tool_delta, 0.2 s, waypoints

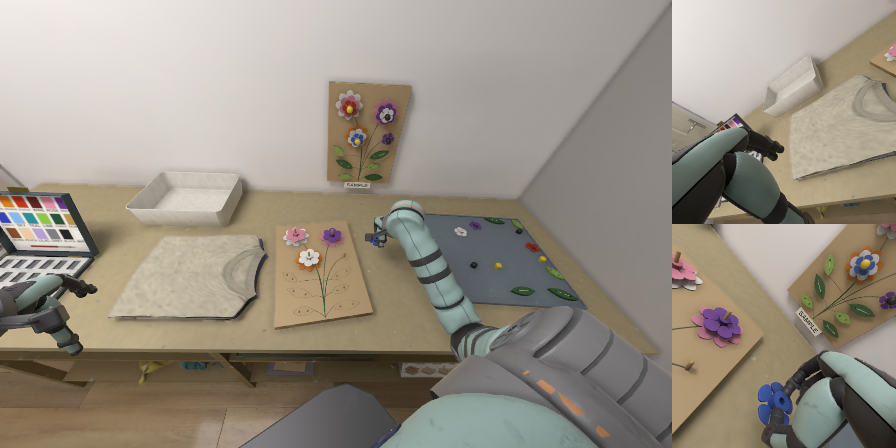R 151 512 454, 0 100 0, -8 0 100, 7, tips 14 25 91, 15 52 91, 5 37 55. L -368 354 141, 0 100 0, 50 0 -87, 81, tips 13 10 103, 18 -89 104, 3 -90 105. Base. Head -30 40. Camera 606, 3 70 71, 100 -5 0

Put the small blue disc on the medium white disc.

R554498500500501496493t500504499i501497499m500500500 L500500500 B500500500
